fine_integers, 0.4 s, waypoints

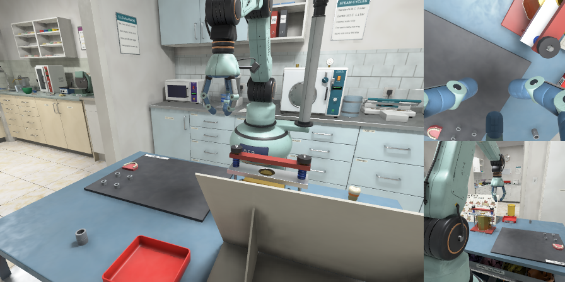R 500 -5 1147, 0 0 -100, 100 -2 0, 34, tips 0 -27 146, 21 12 146, -21 12 146. Base. Camera 1072 222 1262, -86 -39 -32, -41 91 0
49999,-467,114698,22399,22002,39,3388,0,-2685,14574,2069,1214,14562,-2068,1215,14563,0,0,0

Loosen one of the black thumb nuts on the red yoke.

55371,6454,110343,27015,15921,161,4276,0,-2905,14661,2537,1503,14697,-2534,1506,14698,-20,5,-1
